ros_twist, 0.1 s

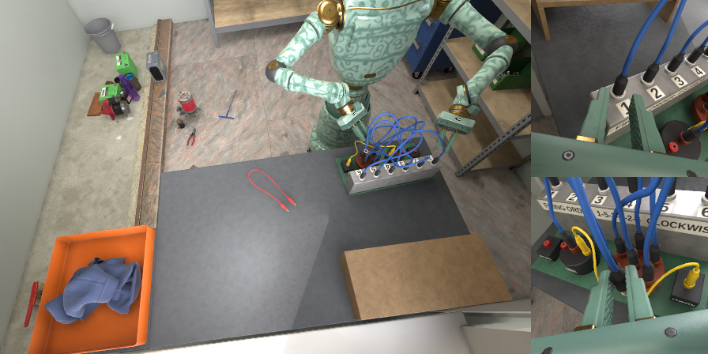R 576 -173 129, 67 48 -56, 58 -82 0, 14. L 684 81 154, 73 -50 -48, -57 -82 -1, 22. Base. Camera 1158 -573 1028, -46 -1 -89, 11 99 -7

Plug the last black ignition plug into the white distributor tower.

right_twist: {linear: {x: 0.062, y: 0.044, z: -0.051}, angular: {x: 0.00, y: 0.00, z: 0.00}}
right_gripper: {position: 0.000}
left_twist: {linear: {x: -0.020, y: 0.017, z: 0.109}, angular: {x: 0.00, y: 0.00, z: 0.00}}
left_gripper: {position: 0.022}
cmd_vel: {linear: {x: 0.000, y: 0.000}, angular: {z: 0.00}}
